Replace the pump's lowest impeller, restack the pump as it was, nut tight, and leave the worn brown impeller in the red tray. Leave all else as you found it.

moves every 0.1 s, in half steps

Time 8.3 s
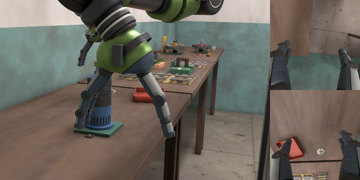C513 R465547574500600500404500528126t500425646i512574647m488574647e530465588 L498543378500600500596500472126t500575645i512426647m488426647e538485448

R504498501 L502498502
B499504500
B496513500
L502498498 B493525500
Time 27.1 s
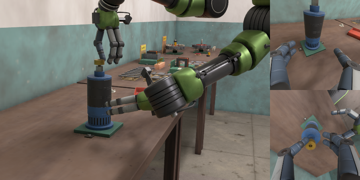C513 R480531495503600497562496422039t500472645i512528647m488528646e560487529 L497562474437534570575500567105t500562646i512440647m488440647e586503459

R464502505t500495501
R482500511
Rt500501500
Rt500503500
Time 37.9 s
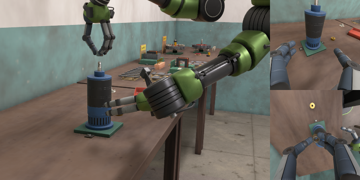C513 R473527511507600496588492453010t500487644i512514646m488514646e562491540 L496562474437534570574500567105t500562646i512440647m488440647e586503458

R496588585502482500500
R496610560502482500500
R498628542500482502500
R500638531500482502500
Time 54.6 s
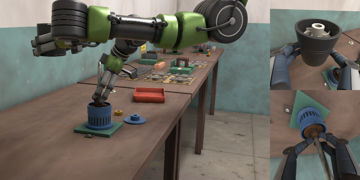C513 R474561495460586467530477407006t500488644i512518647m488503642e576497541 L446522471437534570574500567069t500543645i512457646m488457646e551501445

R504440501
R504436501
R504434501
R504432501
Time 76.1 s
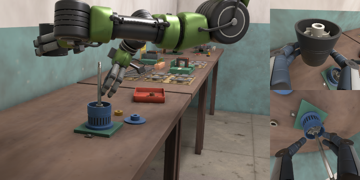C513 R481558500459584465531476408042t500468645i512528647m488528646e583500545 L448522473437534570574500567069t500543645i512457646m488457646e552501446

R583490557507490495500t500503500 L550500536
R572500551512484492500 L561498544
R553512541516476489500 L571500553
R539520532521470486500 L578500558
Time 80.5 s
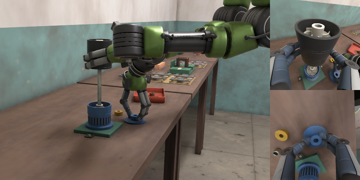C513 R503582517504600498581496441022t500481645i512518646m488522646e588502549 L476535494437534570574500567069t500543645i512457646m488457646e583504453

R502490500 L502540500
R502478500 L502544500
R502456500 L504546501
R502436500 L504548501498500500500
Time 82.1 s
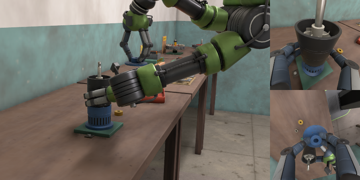C513 R503531517503600498583496444022t500481645i512518646m488521646e588502549 L476562494437535570575500567069t500543645i512457646m488457646e574504452

R504430503500498500500 L504508501t500497500i500503500m500503500
R502450500 Lt500501500i500499500m500499500
R502470500 L504502501500500500500t500502500i500498500m500497500
Lt500503500i500496500m500496500
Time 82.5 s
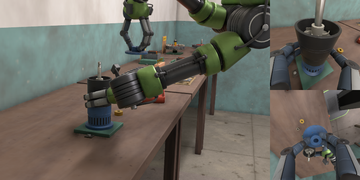C513 R503523517503600498583496445022t500481645i512518646m488521646e585501547 L476563494437534570575500567073t500545645i512456646m488455646e574504452

Lt500504500i500496500m500496500
Lt500512500i500488500m500489500
L502498500
hold
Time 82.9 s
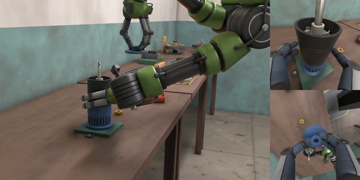C513 R502523517504600498583496445022t500481645i512518646m488521646e585501547 L476563494437534570575500567094t500556645i512445647m488445647e574504452

hold
R493498493t500512496i500490497m500488496 L509498494t500504500i500497500m500497500
R481498484498498500500t500513495i500489496 L518496483t500504500i500496500m500496500
R456496465m500487495 L533494466t500504500m500496500
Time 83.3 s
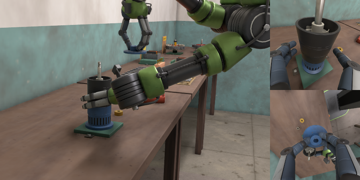C513 R501523516504600498584495446021t500481645i512518646m488521646e584501546 L477563492437534570575500567102t500560645i512441647m488441647e575504452

R435496447t500514495m500487496 L549492448
R419494433498498500500 L560492434
R411494426498496502500m500488496 L567490428
R407494425 L564490431
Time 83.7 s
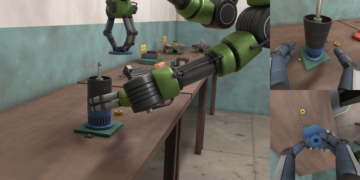C513 R488523506504600497584495447021t500481645i512518646m488521646e573496540 L486562482437534570575500567104t500561645i512440647m488440647e581504454

R410496427500496502500 L559492440
R424504438 L546492454
R444512454 L533494468
R467520473498498502500 L520496481
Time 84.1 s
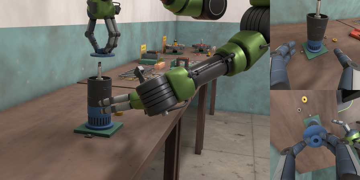C513 R477524497504600497585495448021t500481645i512518646m488521646e562489532 L492561475437534570575500567104t500561645i512440647m488440647e585504457

R484520487
R497514495
hold
hold
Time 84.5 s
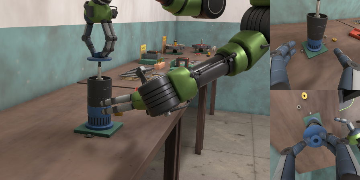C513 R475527495504600496586495448021t500481645i512518646m488521646e560488531 L493561474437534570575500567104t500561645i512440647m488440647e585503457

hold
R502498502
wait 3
R504500503
R504504503
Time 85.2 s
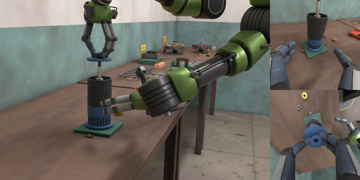C513 R475527495504600496586495449021t500481645i512518646m488521646e561488531 L493561474437534570575500567104t500561645i512440647m488440647e585503457

R502510500
R502516500
R502524500
R504532503
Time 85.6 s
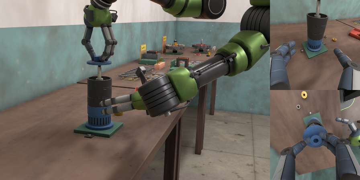C513 R475530495504600496586495448021t500481645i512518646m488521646e561488532 L493561474437534570575500567104t500561645i512440647m488440647e585503457

R504540503
R504544503
R504542501
R504538501
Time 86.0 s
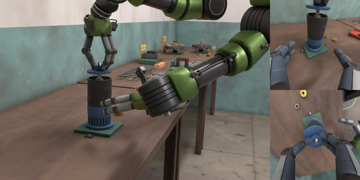C513 R475537495504600496586495448021t500481645i512518646m488521646e562489532 L493561474437534570575500567104t500561645i512440647m488440647e585503457

R504528501
R502522502t500510497i500492498m500490497
R502512502t500503499i500497499m500497499
R502506502t500499500i500501500m500501500
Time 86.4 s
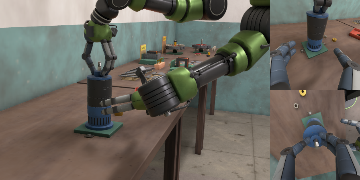C513 R475541495504600496586495448022t500480645i512518646m488521646e562489532 L493561474437534570575500567104t500561645i512440647m488440647e585503457

Rt500498500i500502500m500502500
Rt500497500i500503500m500503500
Rt500496500i500504500m500504500 L502498502
Rt500491500i500508500m500507500
Rt500490500m500504500
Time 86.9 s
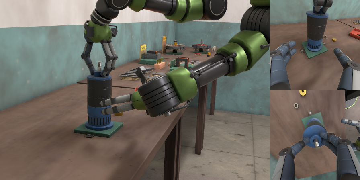C513 R475541495504600496586495448029t500478645i512522646m488525646e562489532 L493561474437534570575500567104t500561645i512440647m488440647e585503457

Rt500490500
Rt500492500
R504492501
R504480501t500497501
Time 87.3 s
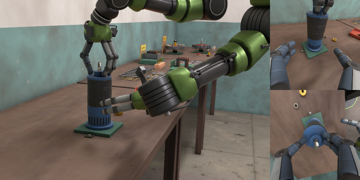C513 R475541495504600496586495448044t500467645i512528646m488528646e562489532 L493561474437534570575500567104t500561645i512440647m488440647e585503457

R502456500t500500501
R502436502t500504500
R502420509
R500420518t500504500i500496500m500496500
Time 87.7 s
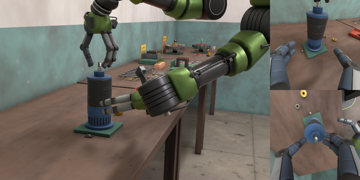C513 R475533495504600496586495448043t500468645i512528647m488528646e561489532 L493561474437534570575500567104t500561645i512440647m488440647e585503457

R498436542500496500500t500505500m500495500
R495456568500492500500i500496500
R493482597500488498500t500505500
R492502615500486498500t500502500i500498500m500498500
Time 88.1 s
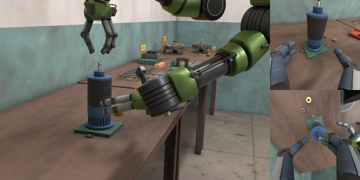C513 R474525504504600496587495451034t500473645i512524646m488524646e561490536 L493561474437534570575500567104t500561645i512440647m488440647e585503457

R490522616500486498500t500507498i500494499m500494499
R492542604500486498500t500502500i500498500m500498500
R494568582500486500500t500500501i500501500m500501500
R496592560500486500500t500498501
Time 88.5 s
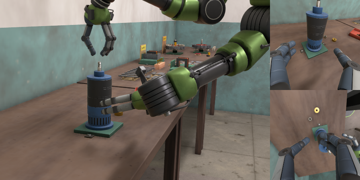C513 R472529519505600497590494457026t500477645i512521646m488520646e564493543 L493561474437534570575500567104t500561645i512440647m488440647e585503457

R498612540500486500500
R501624529500486498500
R500630520500486500500
R500632518500486500500
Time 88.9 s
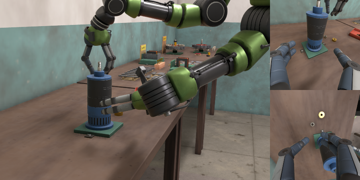C513 R471549526507600497594493465031t500476645i512523646m488523646e567495546 L493561474437534570575500567104t500561645i512440647m488440647e585503457

R503630517500486500500
R503620517500488500500
R504594513500490500500
R502566509
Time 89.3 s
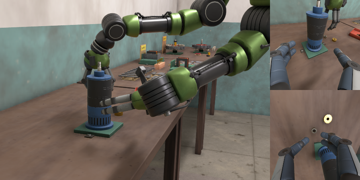C513 R471568528508600498596492472031t500476645i512523646m488523646e566494547 L493561474437534570575500567104t500561645i512440647m488440647e585503457

R501538506
R501520504
R502508502
hold
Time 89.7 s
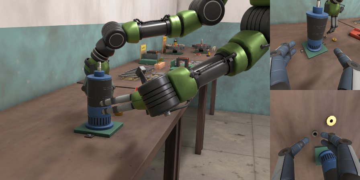C513 R471573529508600498596492473031t500476645i512523646m488523646e565494547 L493561474437534570575500567104t500561645i512440647m488440647e585503457

hold
hold
R502506500
R502516500
R502530500
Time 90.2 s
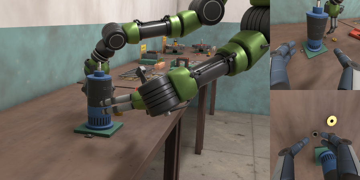C513 R471574529507600498596492473031t500476645i512523646m488523646e564494547 L493561474437534570575500567104t500561645i512440647m488440647e585503457

R502538500
R502542500
R502538500t500504500i500496500m500496500
R502530500t500505500
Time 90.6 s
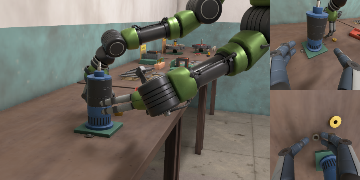C513 R471581529508600498596492473030t500476645i512523646m488523646e562492546 L493561474437534570575500567104t500561645i512440647m488440647e585503457

R502522500i500496500m500496500
Rt500505500i500496500m500496500
R502506500t500505500i500496500m500496500
R502502500t500505500i500496500m500496500
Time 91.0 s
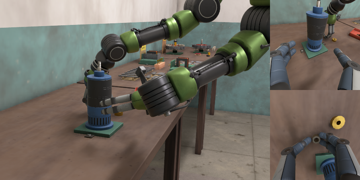C513 R471583529508600498596492473020t500481645i512519646m488518646e560491546 L493561474437534570575500567104t500561645i512440647m488440647e585503457

Rt500505500i500496500m500496500
Rt500505500i500496500m500496500
Rt500499500i500495500m500498500
Rt500504498i500497499m500497499
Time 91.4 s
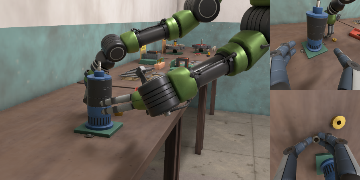C513 R471584529507600498596492473013t500485646i512515647m488515647e560491546 L493561474437534570575500567104t500561645i512440647m488440647e585503457

Rt500509496i500494497m500494497
R502498500t500514494i500492496m500491496 L502498500
R502488500t500511495i500493497m500493497
R502472500t500510496
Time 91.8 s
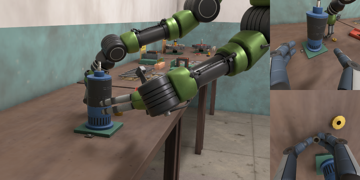C513 R471584529507600498596492473010t500487644i512515646m488515646e560491546 L493561474437534570575500567104t500561645i512440647m488440647e585503457

R502446500i500492497m500492497
R502420500
R503396496500504500500
R503380493500508500500t500510496i500491497m500491497
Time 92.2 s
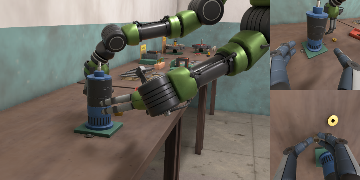C513 R471576529507600498596493473011t500487644i512515646m488515646e564494547 L493561474437534570575500567104t500561645i512440647m488440647e585503457

R504370489500512500500t500511496
R503364484500514500500i500490497
R503362482500516500500
R503362482500518498500
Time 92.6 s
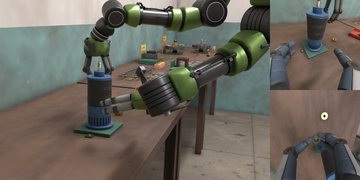C513 R471553526506600497594493466010t500487645i512515646m488515646e567495547 L493561474437534570575500567104t500561645i512440647m488440647e585503457

R504368478500518498500
R504376470500518498500
R507396453500516500500
R508416436500514500500
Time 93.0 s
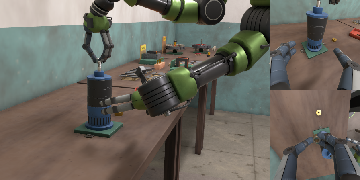C513 R471533522507600497590493457010t500487645i512515646m488515646e564493544 L493561474437534570575500567104t500561645i512440647m488440647e585503457

R512440417500512500500
R513460403500510500500
R514474395500510500500
R514484397500510500500
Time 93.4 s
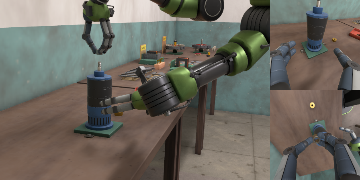C513 R472526510506600497588493452010t500487645i512515646m488515646e560490537 L493561474437534570575500567104t500561645i512440647m488440647e585503457

R513496413
R510508437498506500500
R507516463
R505520483
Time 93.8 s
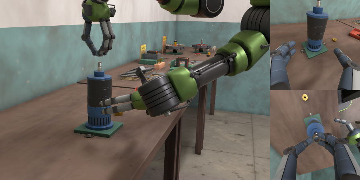C513 R474526496506600496585493448010t500487645i512515646m488515646e559487531 L493561474437534570575500567104t500561645i512440647m488440647e585503457

hold
hold
R504502501
hold
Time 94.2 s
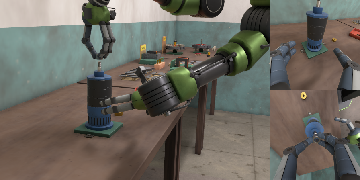C513 R474528495506600496585492448010t500487645i512515646m488515646e559487531 L493561474437534570575500567104t500561645i512440647m488440647e585503457

hold
hold
R502500502502500498500
R502504502505500497500
R502508502
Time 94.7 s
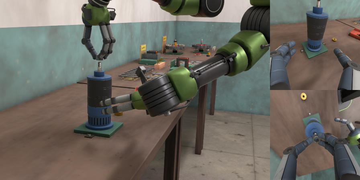C513 R474529495507600497585492448010t500487645i512515646m488515646e559487531 L493561474437534570575500567104t500561645i512440647m488440647e585503457

R502514502503500496500
R502516502502500498500
R502518502
R504520501
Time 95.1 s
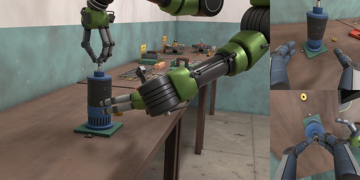C513 R474531495508600498585492448010t500487645i512515646m488515646e558486530 L493561474437534570575500567104t500561645i512440647m488440647e585503457

R504522501
R504522501
R502520502
R502518502t500510496i500490496
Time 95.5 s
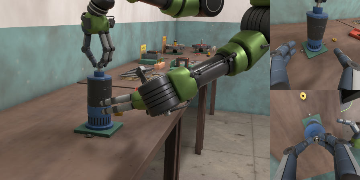C513 R474535495509600499585492448010t500487645i512515646m488515646e559487531 L493561474437534570575500567104t500561645i512440647m488440647e585503457

R502514502t500507497i500492497m500493498
R504510503t500503499i500497499m500498499
Rt500499500i500501500m500501500
Rt500498500i500502500m500502500
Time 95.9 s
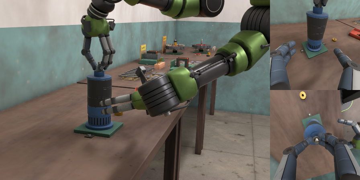C513 R474537495508600498585492448013t500486645i512516647m488516646e559487531 L493561474437534570575500567104t500561645i512440647m488440647e585503457

Rt500497500i500503500m500503500
Rt500496500i500504500m500504500
Rt500491500i500508500m500508500
R502498500i500506500
